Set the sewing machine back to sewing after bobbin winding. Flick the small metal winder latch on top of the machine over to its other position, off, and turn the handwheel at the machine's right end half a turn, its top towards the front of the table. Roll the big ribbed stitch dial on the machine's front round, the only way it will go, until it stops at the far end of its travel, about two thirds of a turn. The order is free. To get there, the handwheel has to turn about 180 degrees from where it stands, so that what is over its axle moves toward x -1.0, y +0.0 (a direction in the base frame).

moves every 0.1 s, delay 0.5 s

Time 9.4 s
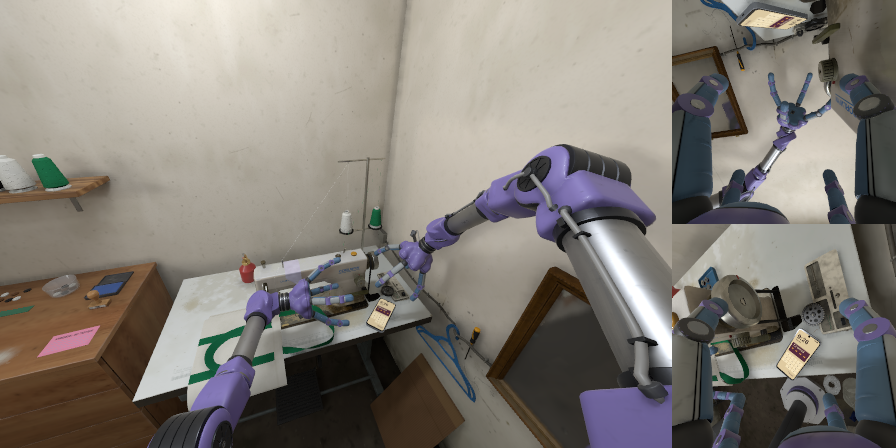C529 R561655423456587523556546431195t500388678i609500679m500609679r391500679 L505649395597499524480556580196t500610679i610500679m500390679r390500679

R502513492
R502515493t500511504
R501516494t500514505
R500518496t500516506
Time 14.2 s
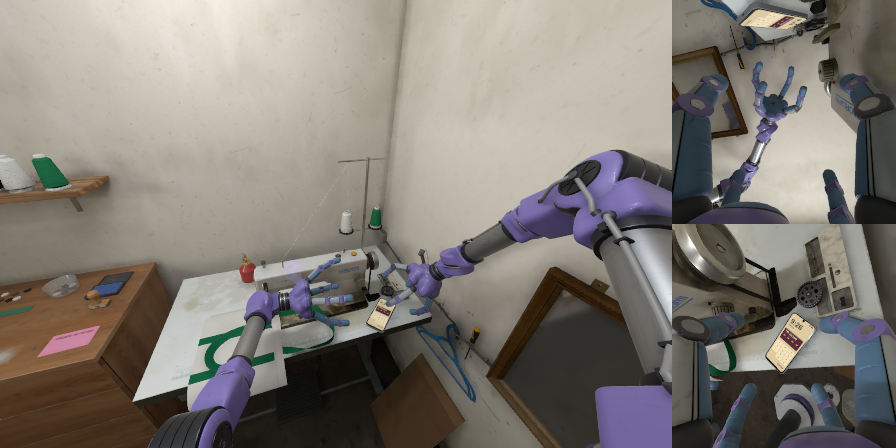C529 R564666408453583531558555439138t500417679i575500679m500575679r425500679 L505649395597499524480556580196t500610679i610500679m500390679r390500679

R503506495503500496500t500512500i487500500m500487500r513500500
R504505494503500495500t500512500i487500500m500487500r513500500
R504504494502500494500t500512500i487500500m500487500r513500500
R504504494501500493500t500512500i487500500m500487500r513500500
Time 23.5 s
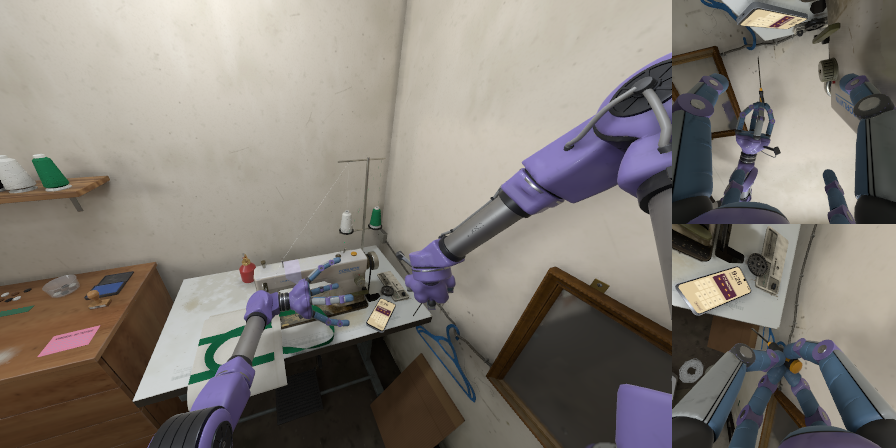C529 R576642390526583549596481481008t500489675i518494678m494517677r490501674 L505649395597499524480556580196t500610679i610500679m500390679r390500679

R472501524501487517500i484508491m506485491
R475501524501487517500t500503498r507499496
R478503523502487516500t500504498i483508491m506484491r508499495
R481504523502487516500t500505497i482509490m506483490r509499494
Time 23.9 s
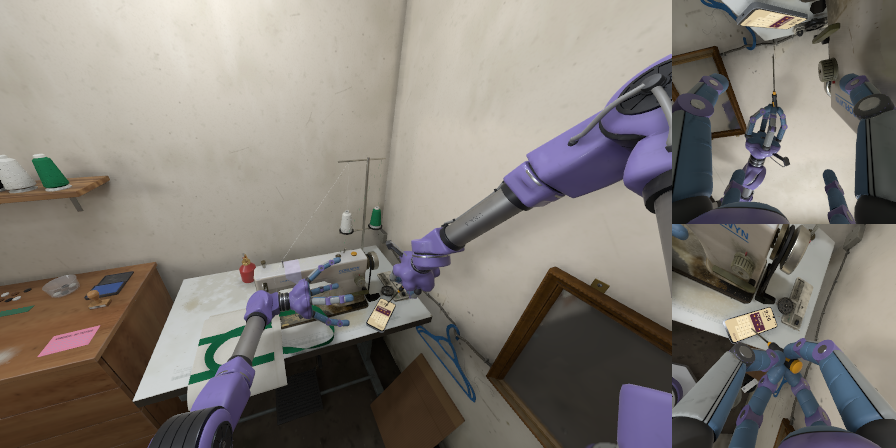C529 R560640400499586551600503498009t500489675i519495678m494517677r490501674 L505649395597499524480556580196t500610679i610500679m500390679r390500679

R484504523502488516500
R488506522503488515500
R491507521504488514500i483509490r509499495
R494509520504489513500
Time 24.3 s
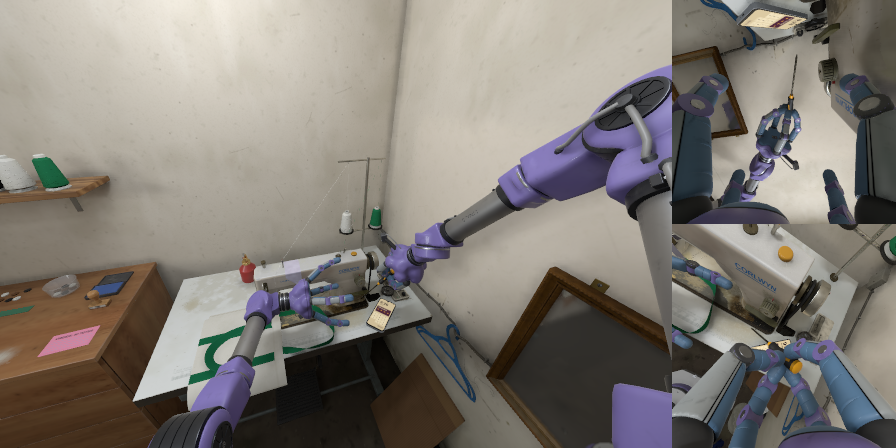C529 R546641410467581549594527519009t500489674i519495678m494517677r490501674 L505649395597499524480556580196t500610679i610500679m500390679r390500679

R498511518504490512500 L500500500500500499500
R501509512503493509500m506484490
R502505506502497505500
L500500499
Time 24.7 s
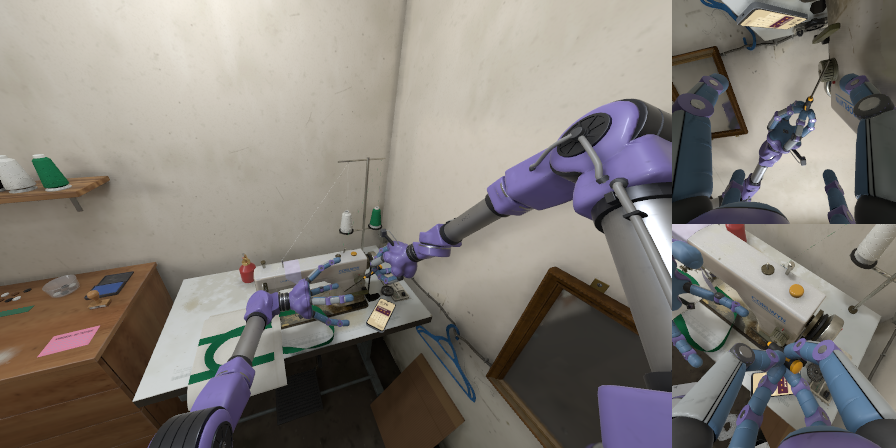C529 R539643419444570543582544535008t500489674i519495678m494517677r490501674 L506649395597499524480556580196t500610679i610500679m500390679r390500679

R500500500501500500500
Rm506483490
hold
L500500500501500500500
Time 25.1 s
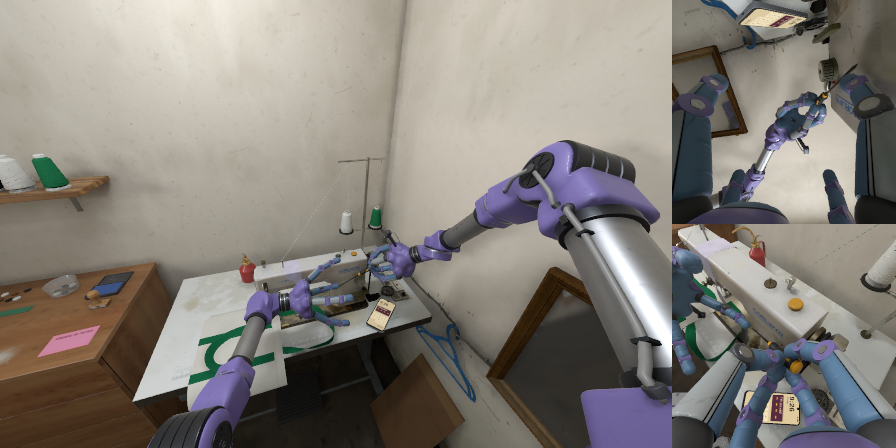C529 R538646424431562539572553545008t500489674i519495678m494517677r490501674 L505650395597499524481557580196t500610679i610500679m500390679r390500679

R501501500500499500500 L503501502502500498500
R501503501501498500500 L505502503502500496500
R502504501 L505503503503500495500
R502503500501498500500 L504502502503500495500
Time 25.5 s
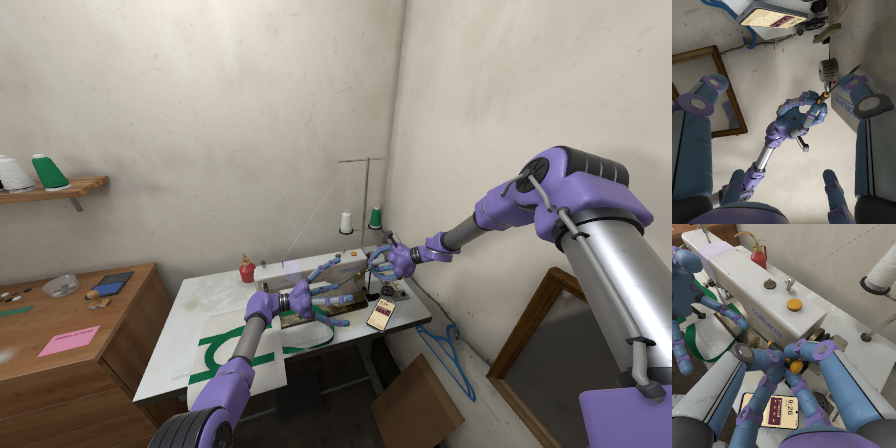C529 R538646424431561539572552545008t500489674i519495678m494517677r490501674 L505650394597499524481557580196t500610679i610500679m500390679r390500679

R502502500501498500500 L502502502503499496500
R501504501501498500500 L502502502502498497500
R502505501 L504505502500499501500
R503506501i483509490 L507507502497500504500
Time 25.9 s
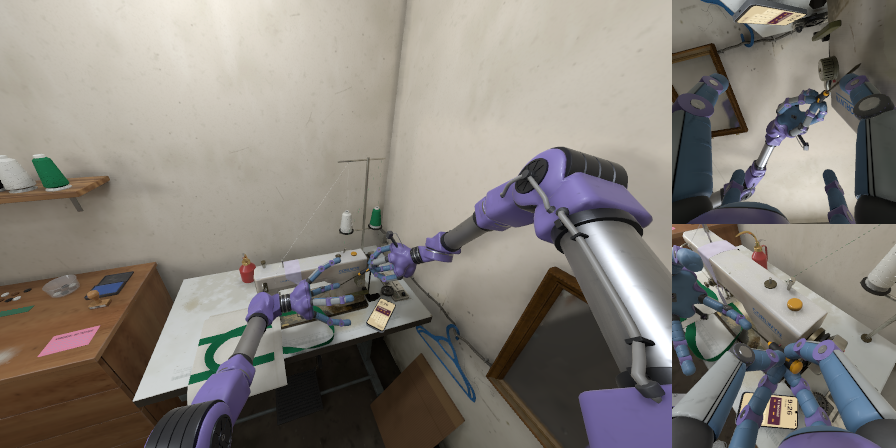C529 R538647424430561539571552547008t500489674i519495678m494517677r490501674 L507650395597494524483555582196t500610679i610500679m500390679r390500679

R504506501 L508506504496500506500
R503505501 L508506504496500506500
R503504501 L507505502497501505500
R504503501 L507504500497502505500
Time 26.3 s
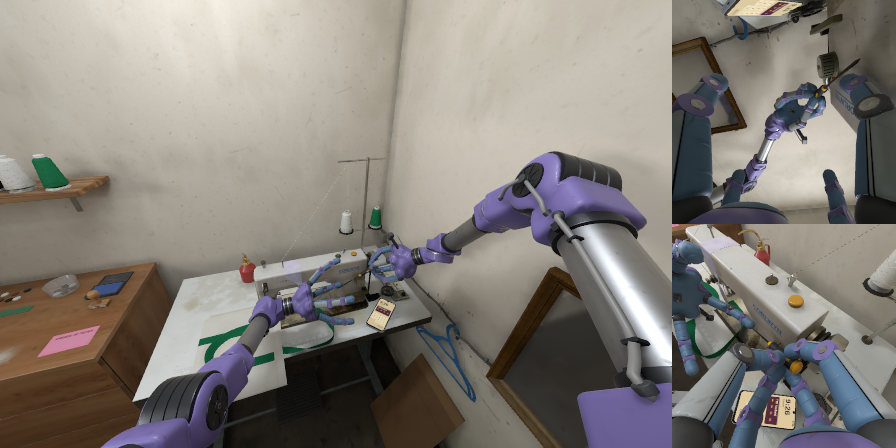C529 R539649424430560537570551549008t500489674i519495678m494517677r490501674 L508651396596488526484553583196t500610679i610500679m500390679r390500679

R507502502i482510490 L509501500496503504500
R510499502i482511490m506484491 L512497500496503503500t500503499
R512498503i482512490 L514494500495504503500
R512497503 L515493499494505503500t500507498
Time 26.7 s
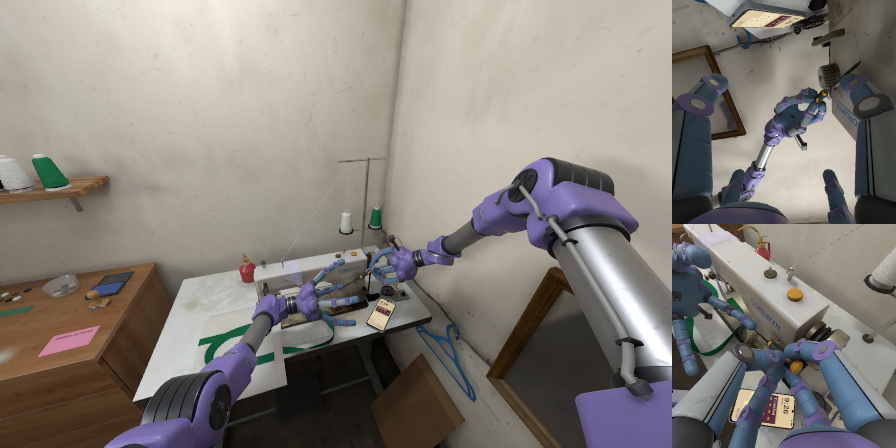C529 R541651425429560538570551550008t500489674i519495678m494517677r490501674 L511654398597498525480555581196t500609679i610500679m500390679r390500679

R511495502 L513490499495504502500
R510493502i483508490m509484490 L509490500
R510494502r508499495 L509493501t500499500
R510494502t500504498i483508491m509484491 L509493502
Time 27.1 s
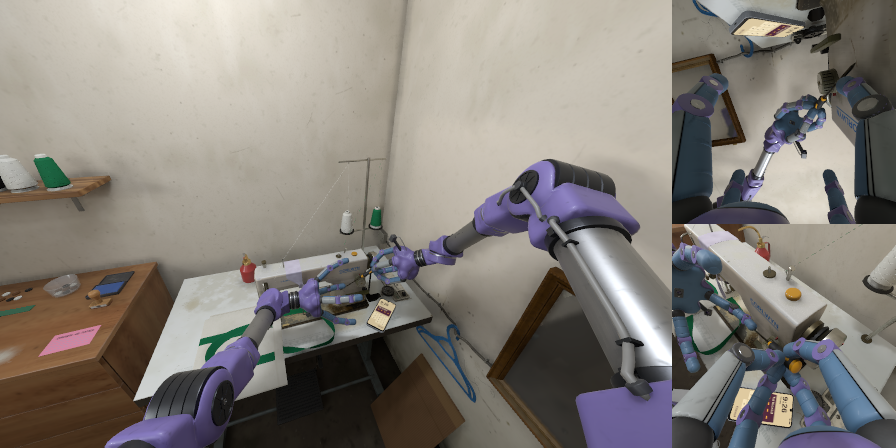C529 R543650426429560538570551550008t500488675i519494678m494516677r490500674 L514653400597504524478556580196t500605680i610500679m500390679r390500679

R505493501 L503490503500501499500
R499493499 L495490502501501498500
R491496498m510485491 L486496499504499493500
R486499497t500503498i484507491m510486492r507499496 L483503493507497489500
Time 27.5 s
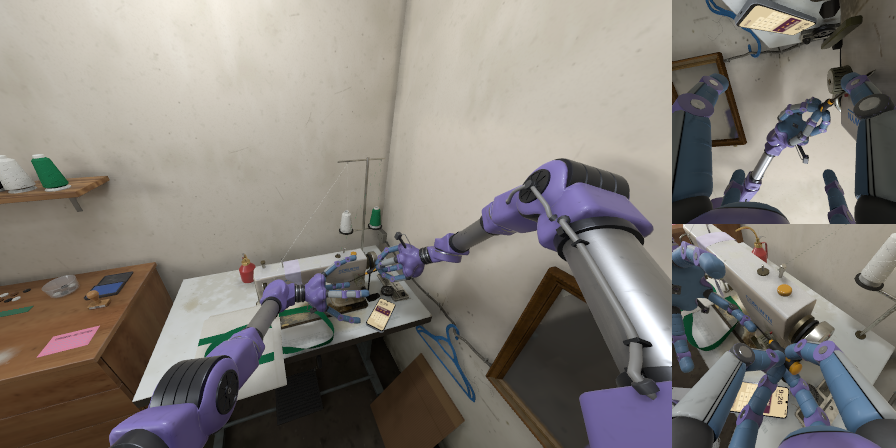C529 R548648427429560538570551550008t500489674i519497678m492517677r490501674 L519650399598508520479560577196t500611678i610500679m500390679r390500679

R489500498i485507491r506499496 L487504494506497491500
R496500499m510487492 L494501497
Ri485507492r506499497
Rm510486492r506499496
